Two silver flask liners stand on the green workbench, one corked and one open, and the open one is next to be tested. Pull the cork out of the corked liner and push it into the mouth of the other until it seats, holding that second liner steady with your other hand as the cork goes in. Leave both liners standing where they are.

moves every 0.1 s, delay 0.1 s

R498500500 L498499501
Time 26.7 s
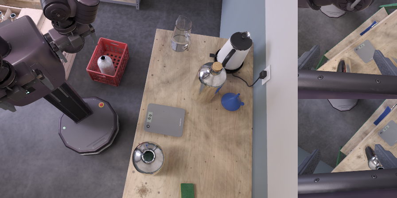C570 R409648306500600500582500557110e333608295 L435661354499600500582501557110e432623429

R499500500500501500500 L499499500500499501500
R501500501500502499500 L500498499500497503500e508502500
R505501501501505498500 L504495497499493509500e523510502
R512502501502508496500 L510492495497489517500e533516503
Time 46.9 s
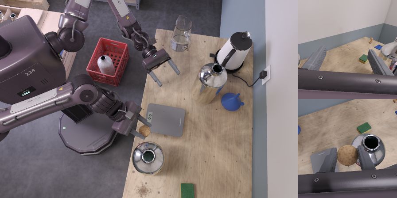C570 R493699291563571469456500410041e380645283 L513705343553510416415499447085e444643441

L467500453498513500500e521517498
L470501452499513499500
L472502451499513499500
L474504450499513499500
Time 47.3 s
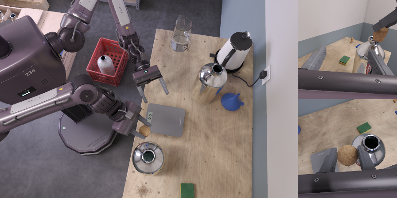C570 R493699291563571469456500410041e380645283 L500706321536507407407499464085e455651439

L477506450498513499500
L481508450498512499500
L486509453499511499500
L490509462499510499500
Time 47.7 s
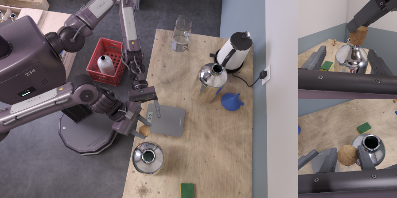C570 R493699290563571469456500410041e380645283 L492710299518505402402499482085e470667431

R497499501 L494507472499507499500
L497504484500504499500
L498502493500502500500
hold
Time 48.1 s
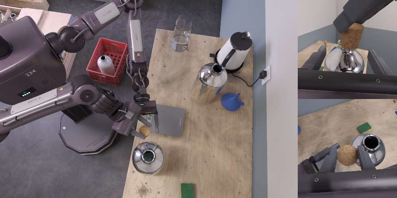C570 R493699291563571469456500410041e380645283 L491712290510504401401500490085e475675426

hold
hold
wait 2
L498499500
R498499498 L498500498500500500495
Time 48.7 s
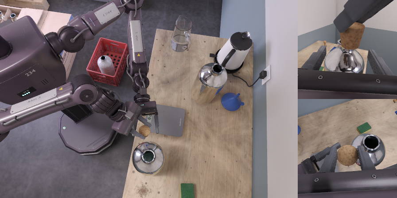C570 R493699291563571469456500410041e380645283 L491712290510504401401500490085e475675426

R499499495 L499501494
R500499487 L501504487
R502500477 L502507478
R504501470 L503509471
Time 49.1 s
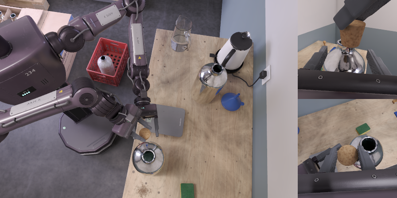C570 R494699285563571469456499410041e379646281 L492715285510504401401500490080e478680422

R504503468 L503509468
R503505471 L502507470
R502507475 L502505473
R500508483 L501502479
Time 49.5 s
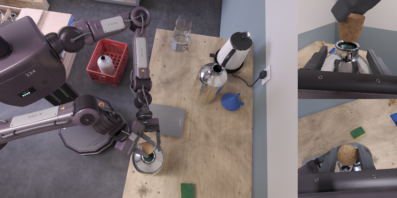C570 R496702272563571469456500410041e379649278 L494718271510504401401500490080e483691412

R499507491 L500501486
R498506497 L499500492
R498503500
L499498500
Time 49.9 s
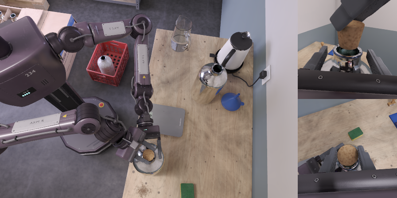C570 R496705269563571469456500410041e379651277 L495719266510504401401500490080e484694408

hold
L498499500500500500460
L498500500500500500460
L498500500500500500460
L498499501
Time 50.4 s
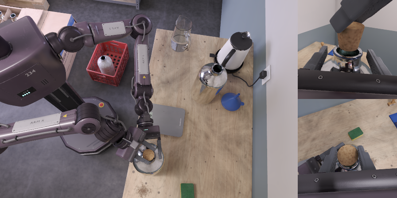C570 R496705269563571469456500410041e379651277 L495719266510504401401500490080e484694408

L498499501500500499460
L498499501500500499460
L498499500500500500490
L499499500500500500490
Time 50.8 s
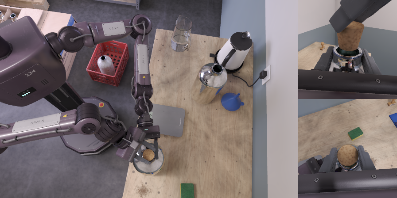C570 R496705269563571469456500410041e379651277 L495719266510504401401500490054e484694408

R498499500 L498499500500500500490
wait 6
R497501500
R497503500
R498504501
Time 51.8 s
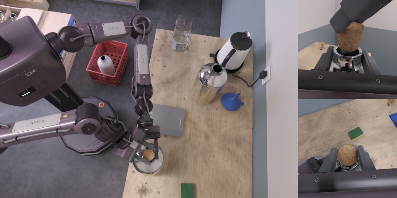C570 R496706269563571469456500410041e379651276 L495719266510504401401500490054e484694408

R498504501
R498505500
R497505500
R497504500
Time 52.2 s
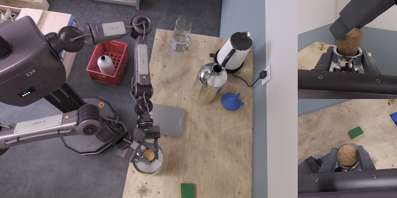C570 R497708269563571469456500410041e379652276 L495719266510504401401500490054e484694408

R497504500
R498505500
R498505500
R498504501
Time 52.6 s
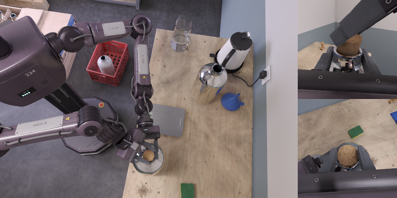C570 R497711269563571469456500410041e379653276 L495719266510504401401500490054e484694408

R497504501
R497505500
R498505500
R498506499
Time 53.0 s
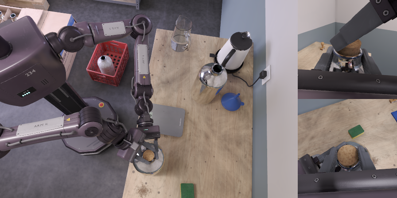C570 R496712269564571469456500410041e379654275 L495719266510504401401500490054e484694408

R498508499
R498511500
R498513500
R498515500500500502500
